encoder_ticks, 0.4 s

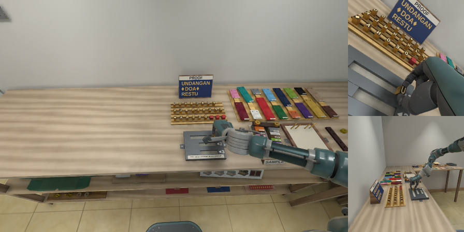R joints 47 66 -82 118 10 -52 82, 491 -220 38, 15 2 -99, 99 -2 15, 5, tips 15 33 124, 16 61 125, 7 45 62, -10 43 56, -22 42 51. Torso joints 736. Base. Camera 128 -9 652, 62 -3 -78, -5 -100 0
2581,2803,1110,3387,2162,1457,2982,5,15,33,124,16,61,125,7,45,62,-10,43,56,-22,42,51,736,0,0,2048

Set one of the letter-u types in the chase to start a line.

2636,2782,1101,3346,2331,1439,2875,0,16,43,121,17,52,122,7,44,62,-10,44,55,-22,42,51,736,0,0,2048
